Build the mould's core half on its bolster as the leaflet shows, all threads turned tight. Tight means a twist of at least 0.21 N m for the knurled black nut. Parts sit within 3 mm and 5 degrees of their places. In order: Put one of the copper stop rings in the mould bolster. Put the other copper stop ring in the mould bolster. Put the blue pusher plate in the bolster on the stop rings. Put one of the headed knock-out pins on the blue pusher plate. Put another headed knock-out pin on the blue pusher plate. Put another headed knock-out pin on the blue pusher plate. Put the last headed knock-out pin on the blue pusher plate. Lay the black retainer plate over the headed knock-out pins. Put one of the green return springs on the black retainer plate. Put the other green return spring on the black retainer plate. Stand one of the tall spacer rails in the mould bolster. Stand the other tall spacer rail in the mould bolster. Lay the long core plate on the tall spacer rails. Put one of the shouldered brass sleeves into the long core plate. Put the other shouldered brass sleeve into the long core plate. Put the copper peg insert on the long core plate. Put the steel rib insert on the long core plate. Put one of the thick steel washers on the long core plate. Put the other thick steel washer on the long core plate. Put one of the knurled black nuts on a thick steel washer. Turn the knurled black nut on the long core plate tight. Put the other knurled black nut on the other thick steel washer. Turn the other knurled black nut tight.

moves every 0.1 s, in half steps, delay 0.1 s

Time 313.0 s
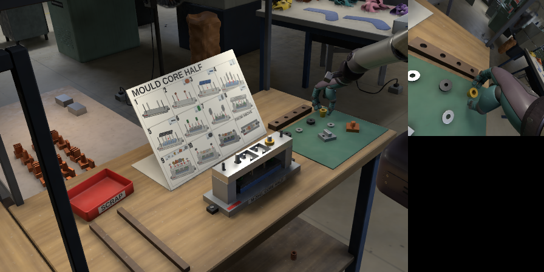C530 R596667575500600500449500586037t515521624i524572626m506573625r490540566l479539560e625573476

hold
hold
Rt500504500i500494500m500495500
hold
Ri500494500m500495500
Rt499503500i500494500m500495500
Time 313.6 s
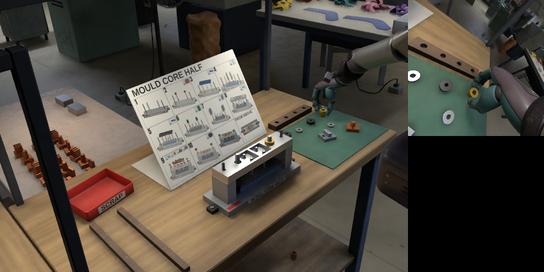C530 R596667575500600500449500586028t516524624i524567626m506568625r490540566l479539560e625574476

Rt499503500i500494500m500495500
Rt500503500i500494500m500495500
Rt500504500i500494500m500495500
Rt500499500i499499499m500495500
Rt500501500i499497499m500499500
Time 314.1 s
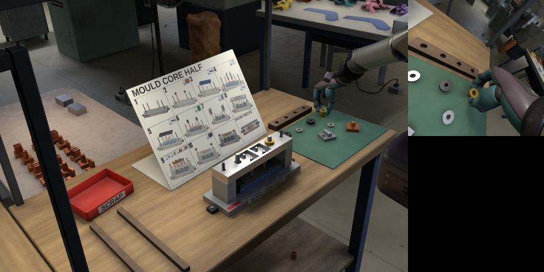C530 R596667575500600500449500586020t515526624i524561626m506561626r490540566l479539560e625573476

Rt501511498i499494498m500497498r500500499l500500499
Rt502521494i499490497m500493496r500500497l500500497
Rt503528491i498487496m499489495
R501494496t503526491i497487495m499489495r500500497
R501482496i497485495m499488495r500500497l501501498
